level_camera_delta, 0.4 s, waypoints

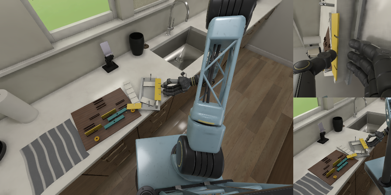R 135 695 548, -91 42 5, 42 91 -2, 24, tips 0 -25 176, 30 23 178, 0 23 178, -30 23 178. Camera 1677, 0 83 55, 100 0 0

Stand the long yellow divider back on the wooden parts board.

R467497500500500500499t500500500i500500500m500501500r500501500
